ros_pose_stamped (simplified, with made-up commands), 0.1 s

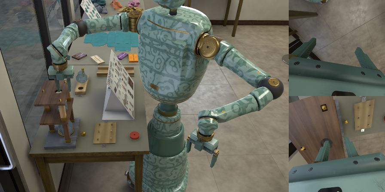R 531 -262 304, 0 0 -100, -73 68 0, 41. L 330 421 172, 0 0 -100, 0 100 0, 110. Base. Camera 1099 753 1051, -62 -53 -58, -67 74 3
right_pose: {position: {x: 0.5306, y: -0.2623, z: 0.3039}, orientation: {x: -0.399, y: 0.917, z: 0.000, w: 0.002}}
right_gripper: {position: 0.0410}
left_pose: {position: {x: 0.3303, y: 0.4208, z: 0.1721}, orientation: {x: 0.000, y: -1.000, z: 0.000, w: 0.000}}
left_gripper: {position: 0.1100}
base: {forward: 0.0000, left: 0.0000, turn_left: 0.000}

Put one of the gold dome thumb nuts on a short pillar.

right_pose: {position: {x: 0.5303, y: -0.2622, z: 0.3074}, orientation: {x: -0.401, y: 0.916, z: -0.001, w: 0.002}}
left_pose: {position: {x: 0.3304, y: 0.4207, z: 0.1721}, orientation: {x: 0.000, y: -1.000, z: 0.000, w: 0.000}}
